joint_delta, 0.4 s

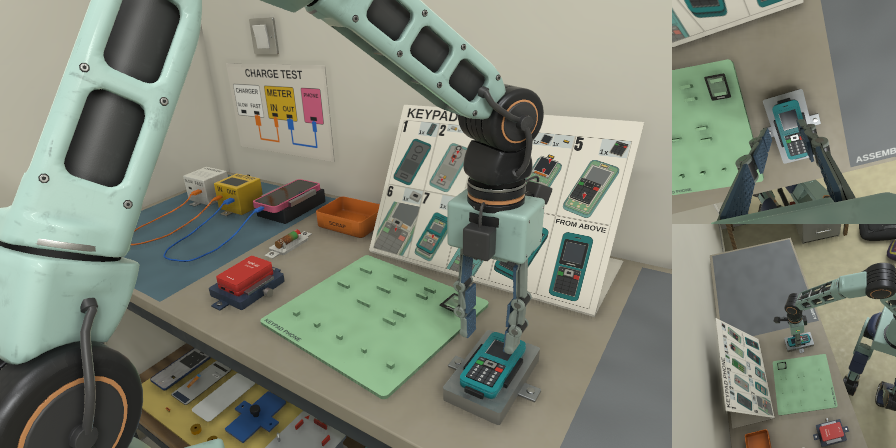R joints 47 31 -29 104 18 50 -30, 197 -452 71, 0 0 -100, -81 -58 0, 47. Torso joints 281. Camera -275 -157 493, 88 -19 -43, -26 -96 -9

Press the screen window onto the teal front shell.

R446564512378511563616500
